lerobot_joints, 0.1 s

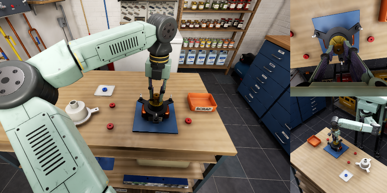R joints -40 114 72 106 62 99 -49, 632 -147 134, 0 0 -100, -40 -92 0, 26. Torso joints 596. Base. Camera 239 -17 474, 75 -16 -65, -21 -98 0
{"j1.pos": -39.6, "j2.pos": 113.8, "j3.pos": 72.5, "j4.pos": 106.3, "j5.pos": 61.8, "j6.pos": 98.8, "j7.pos": -48.9, "grip.pos": 21, "t1.pos": 595.8, "forward.pos": 0.0, "left.pos": 0.0, "turn_left.pos": 0.0}

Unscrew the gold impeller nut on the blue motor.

{"j1.pos": -39.8, "j2.pos": 114.5, "j3.pos": 72.6, "j4.pos": 106.4, "j5.pos": 61.6, "j6.pos": 98.2, "j7.pos": -79.2, "grip.pos": 14, "t1.pos": 596.0, "forward.pos": 0.1, "left.pos": 0.0, "turn_left.pos": 0.0}
